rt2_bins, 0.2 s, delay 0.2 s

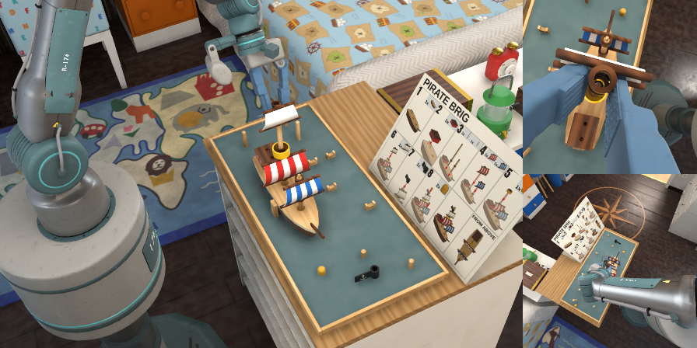R 492 133 316, 14 -49 -86, -97 -26 -1, 20. Base. Camera 425 -875 1152, 2 70 -72, 99 -13 -10

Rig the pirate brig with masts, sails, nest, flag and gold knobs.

0 128 128 109 128 128 128 255 128 128 128
